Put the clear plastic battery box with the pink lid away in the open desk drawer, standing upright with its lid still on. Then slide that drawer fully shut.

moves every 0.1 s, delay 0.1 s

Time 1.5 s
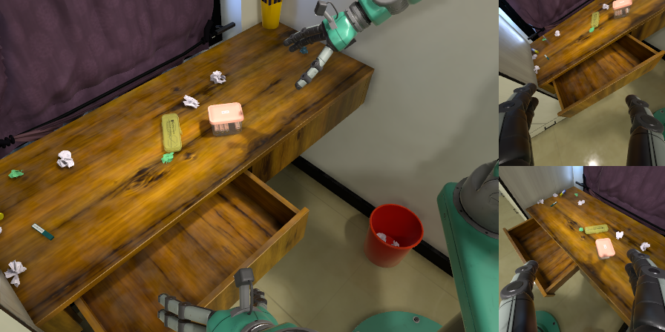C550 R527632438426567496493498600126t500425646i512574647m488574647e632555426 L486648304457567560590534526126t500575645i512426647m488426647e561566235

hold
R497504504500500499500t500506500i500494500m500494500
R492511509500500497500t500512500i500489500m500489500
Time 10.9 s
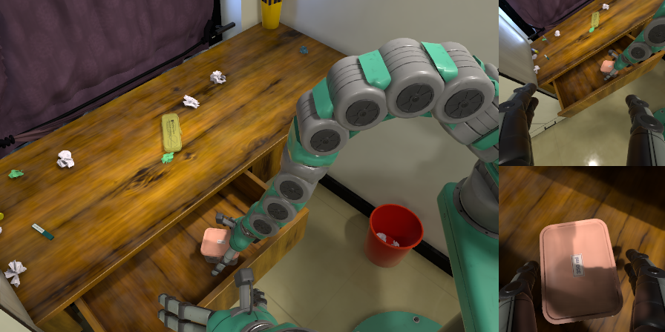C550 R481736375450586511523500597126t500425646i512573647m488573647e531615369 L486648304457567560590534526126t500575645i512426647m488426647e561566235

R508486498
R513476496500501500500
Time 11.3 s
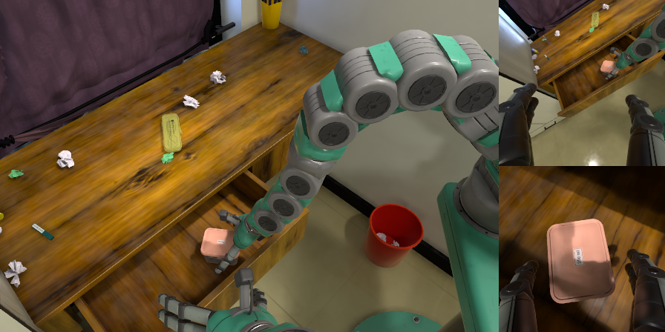C550 R485730374450586512523500597126t500425645i512574647m488574647e534609368 L486648304457567560590534526126t500575645i512426647m488426647e561566235

R520457483500506500500
R521458476500509501500
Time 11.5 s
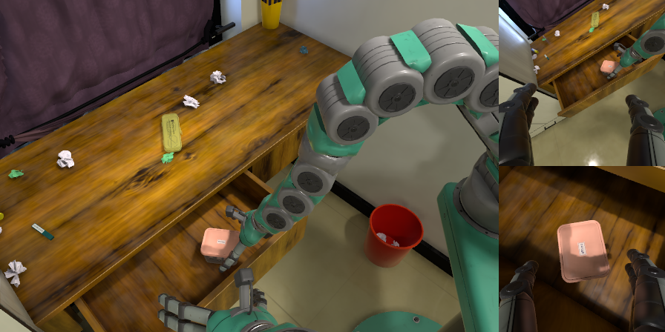C550 R489722372450585513525500597126t500425645i512574647m488574647e540601363 L486648304457567560590534526126t500575645i512426647m488426647e561566235

R523464469501512501500
R524475468502513501500
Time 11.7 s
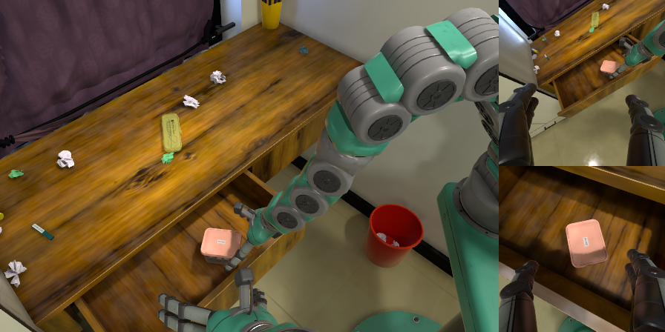C550 R494713367450585516531501595126t500425646i512574647m488574647e547593353 L486648304457567560590534526126t500575645i512426647m488426647e561566235

R520489474501511501500
R516498480501508500500
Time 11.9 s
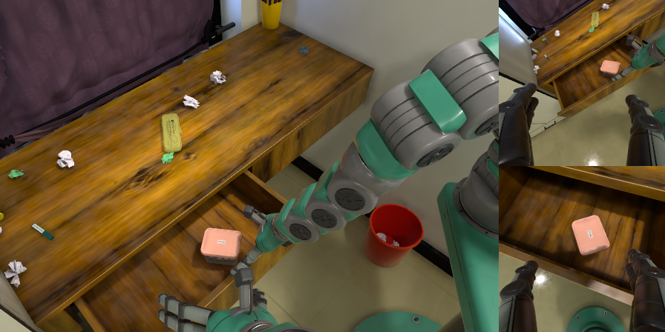C550 R499707360450584522540500592126t500425645i512574647m488574647e556589336 L486648304457567560590534526126t500575645i512426647m488426647e561566235

R514500482501507500500
R514500482501507500500
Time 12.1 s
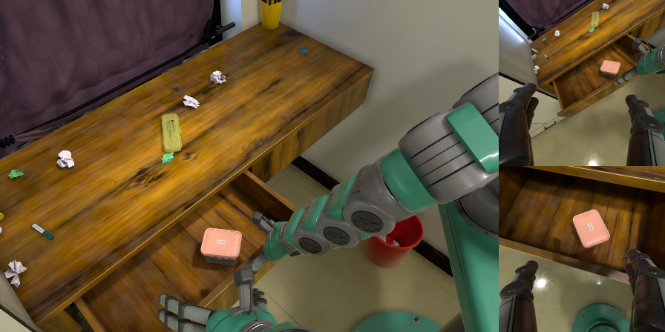C550 R503706355451584525546500589126t500425645i512574647m488574647e563591324 L486648304457567560590534526126t500575645i512426647m488426647e561566235

R515506481501508501500e542534451
R516517479500510501500e540544457
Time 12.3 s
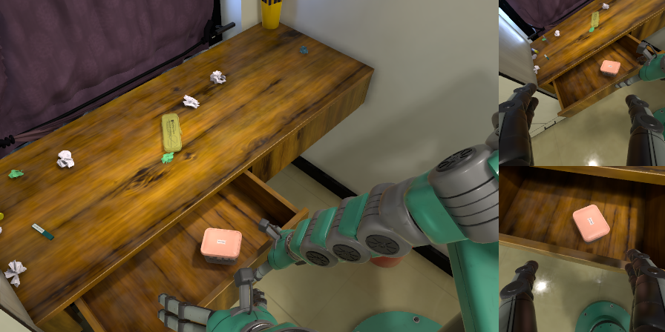C550 R506706351452583528550500586126t500425645i512574647m488574647e571596313 L486648304457567560590534526126t500575645i512426647m488426647e561566235

R516526479500511500500e536549465
R510535487501509500500e513542481
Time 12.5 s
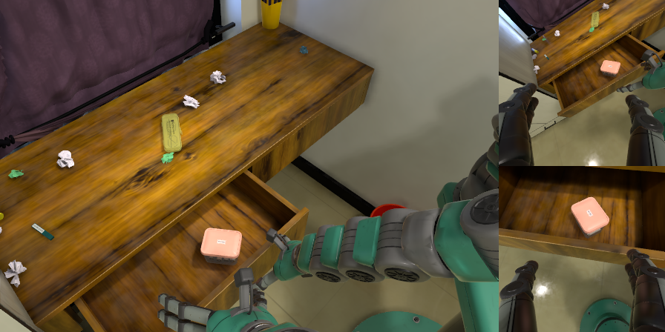C550 R510709347453582532557500582126t500425645i512574647m488574647e580606303 L486648304457567560590534526126t500575645i512426647m488426647e561566235

R503541497500505500500e490532494
R495532504499503500500e479518503
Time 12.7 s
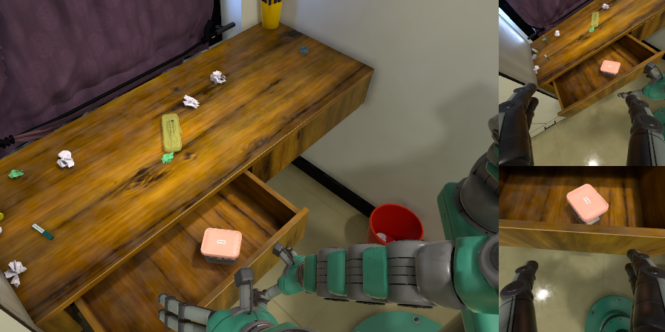C550 R512717344455582537563499578126t500425645i512574647m488574647e585616298 L486648304457567560590534526126t500575645i512426647m488426647e561566235

R492518507e478507507
R493507504e485499506
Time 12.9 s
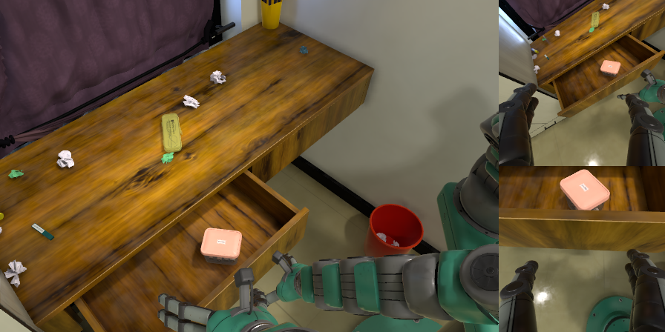C550 R512725345456582538565499576126t500425645i512574647m488574647e581622299 L486648304457567560590535526126t500575645i512426647m488426647e561566235

hold
hold
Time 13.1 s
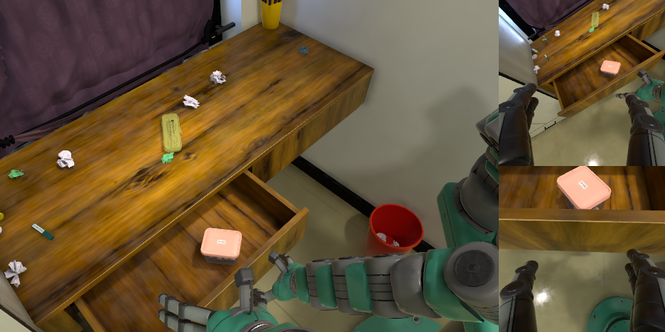C550 R510726346457582538565499576126t500425645i512574647m488574647e578623300 L486648304457567560590535526126t500575645i512426647m488426647e561566235

hold
hold
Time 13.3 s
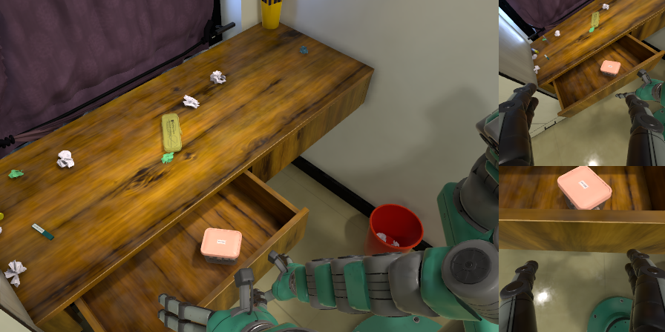C550 R510726346457582537565500576126t500425645i512574647m488574647e578622300 L486648304457567560590535526126t500575645i512426647m488426647e561566235

hold
R493500507
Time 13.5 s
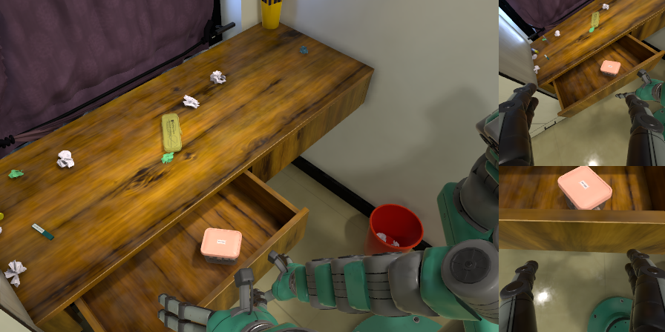C550 R510726346456582537565500576126t500425645i512574647m488574647e578622300 L486648304457567560590535526126t500575645i512426647m488426647e561566235

R486500513e481496512
R482500518e475494517
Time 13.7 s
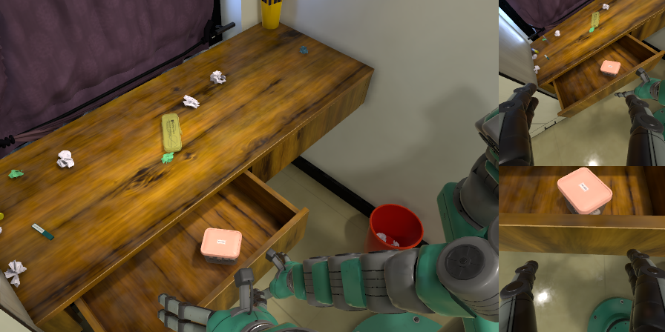C550 R508726348457582537565500576126t500425645i512574647m488574647e576622301 L486648304457567560590535526126t500575645i512426647m488426647e561566235

R479500522e474496521
R473500528e470498527
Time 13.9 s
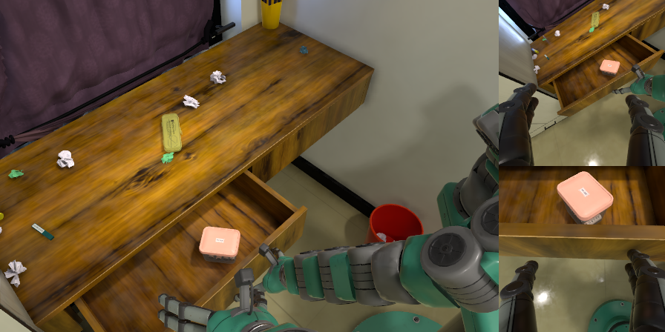C550 R504726351457582537565500576126t500425645i512574647m488574647e572621304 L486648304457567560590535526126t500575645i512426647m488426647e561566235

R470500532e467498532
R468500533i500501499e466497535
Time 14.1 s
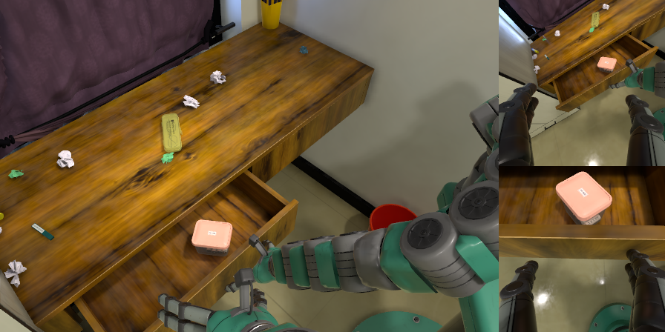C550 R498726358457582538566499575126t500425645i512573647m488574647e566621310 L486648304457567560590535526126t500575645i512426647m488426647e561566234

R467500534e465497538
R466500534e466497540
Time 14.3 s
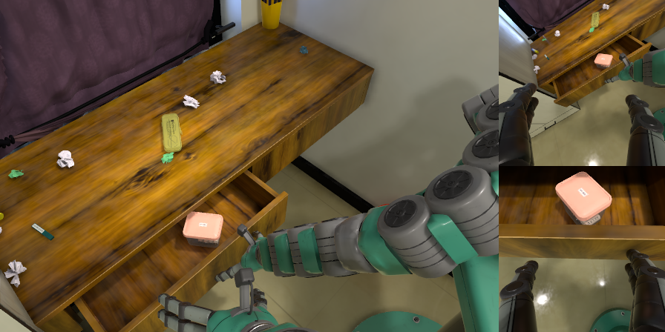C550 R492726365458582538566499575126t500425645i512572647m488574647e560621317 L486648304457567560590535526126t500575645i512426647m488426647e561566235

R467501533i500503499e467497541
R468501534e469498542
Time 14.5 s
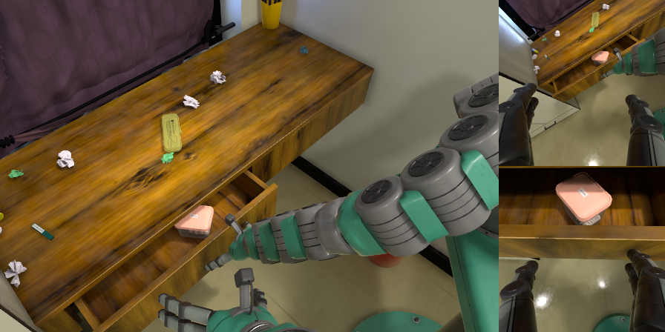C550 R484726372458582538566499575126t500425645i512573647m488574647e553621325 L486648304457567560590535526126t500575645i512426647m488426647e561566235

R469501531e472499541
R475500527e477499535
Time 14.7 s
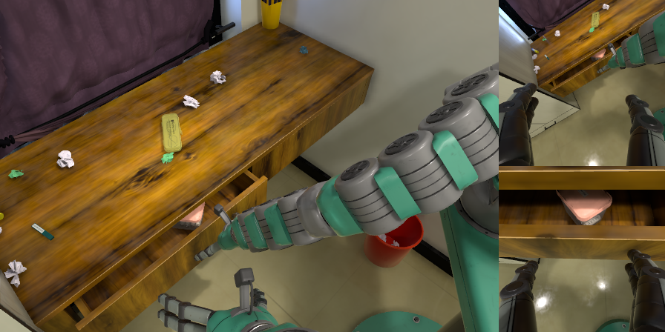C550 R478726378457582538566499575126t500425645i512574646m488574647e546621334 L486648304457567560590535526126t500575645i512426647m488426647e561566234

R480500521e483499528
R487501516e488500520
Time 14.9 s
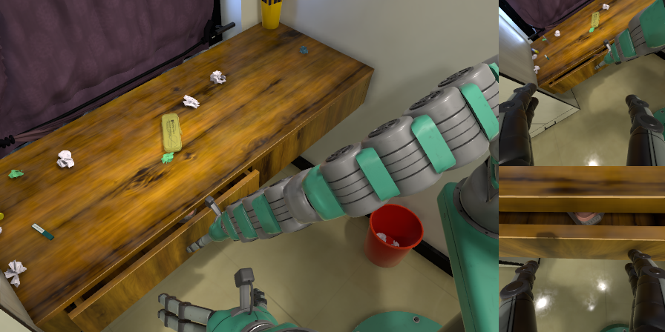C550 R472726383457582538565500576126t500425645i512575646m488574647e541620342 L486648304457567560590535526126t500575645i512426647m488426647e561566234

R491501512e492500514
R492501508e493500511
